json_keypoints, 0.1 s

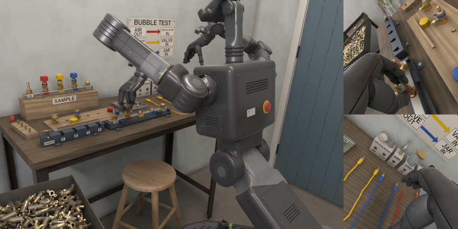R 452 -224 235, 0 0 -100, 100 0 0, 96, tips 15 -12 123, 21 106 124, 4 106 125, -13 107 122, -28 104 102. L 444 188 77, -1 1 -100, 5 -100 -1, 15, tips 15 -31 124, 24 -61 125, 6 -61 125, -10 -43 56, -22 -41 51. Base. Camera -509 857 479, 67 -66 -35, -69 -73 6
{"right": {"points": [452.2, -224.0, 354.7, 393.9, -223.8, 234.9, 509.9, -223.8, 234.6], "thumb": [14.9, -12.0, 123.1], "index": [21.1, 105.6, 124.2], "middle": [3.9, 106.3, 125.3], "ring": [-12.6, 106.7, 121.6], "little": [-28.1, 104.4, 102.2]}, "left": {"points": [444.9, 186.9, 197.4, 445.0, 170.1, 77.3, 443.1, 205.0, 77.5], "thumb": [15.1, -31.1, 123.9], "index": [24.1, -60.6, 125.0], "middle": [6.1, -61.3, 125.1], "ring": [-10.0, -42.9, 55.8], "little": [-21.8, -41.4, 50.9]}, "base": [0.0, 0.0, 0.000]}

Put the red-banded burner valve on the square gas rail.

{"right": {"points": [452.4, -223.7, 354.5, 394.1, -223.6, 234.6, 510.1, -223.7, 234.4]}, "left": {"points": [445.3, 187.7, 195.9, 444.8, 177.9, 75.9, 444.1, 198.0, 75.9], "thumb": [16.3, -46.4, 119.0], "index": [22.8, -54.5, 122.9], "middle": [5.8, -53.4, 122.0], "ring": [-9.9, -42.5, 55.8], "little": [-21.4, -41.3, 51.1]}}
